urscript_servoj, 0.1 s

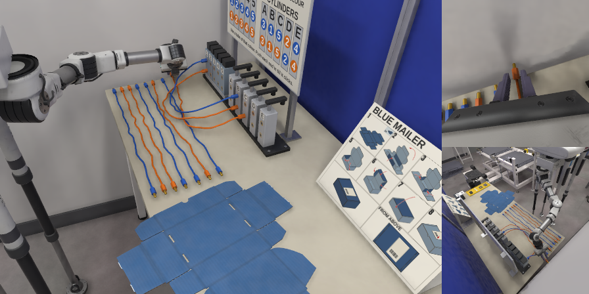R joints -70 78 90 62 145 78 -87, 752 556 32, 4 70 -71, 100 -6 0, 23. Torso joints 650. Base. Camera 447 -968 847, 26 73 -63, 94 -33 0
servoj([-1.2214, 1.3607, 1.5780, 1.0805, 2.5389, 1.3649, -1.5136])
rq_move(202)
set_torso([0.650])
set_base([0.000, 0.000, 0.0000])

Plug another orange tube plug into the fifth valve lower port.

servoj([-1.2065, 1.3486, 1.5823, 1.0266, 2.5444, 1.3258, -1.5016])
set_base([0.000, 0.000, 0.0001])
